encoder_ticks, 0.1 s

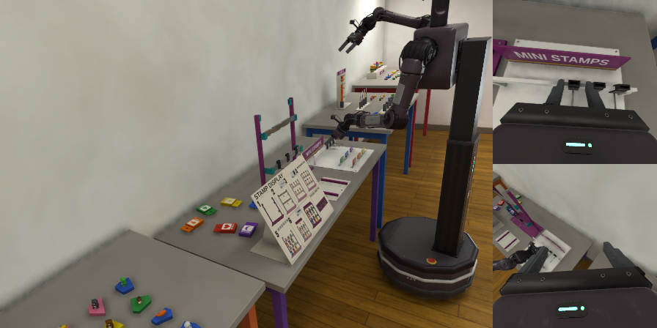R joints 116 60 -94 90 -59 23 83, 628 -224 581, 51 54 -66, 75 -66 4, 110. L joints 9 9 -39 78 27 -46 24, 575 100 79, 67 8 -73, 12 -99 0, 42. Torso joints 847. Base. Camera -366 1824 800, 64 -66 -39, -75 -65 -11
3366,2732,983,3067,1373,2308,2998,110,2150,2146,1600,2933,2356,1527,2321,42,847,0,0,2048

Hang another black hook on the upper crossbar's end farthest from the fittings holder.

3366,2732,983,3067,1373,2308,2998,110,2151,2146,1594,2930,2364,1533,2319,2,847,0,0,2048
